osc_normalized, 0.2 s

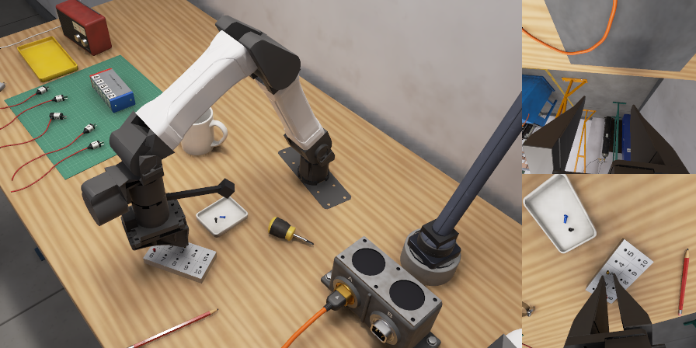R 388 -240 44, 0 0 -100, 6 100 0, 15. L 400 297 172, 49 0 -87, -1 100 0, 75. Camera 547 346 815, -34 -61 -71, -88 48 0

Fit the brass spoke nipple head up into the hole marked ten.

[-0.003, -0.001, -0.004, 0.000, 0.000, 0.000, 0.59, 0.000, 0.000, 0.000, 0.000, 0.000, 0.000, -1.00]
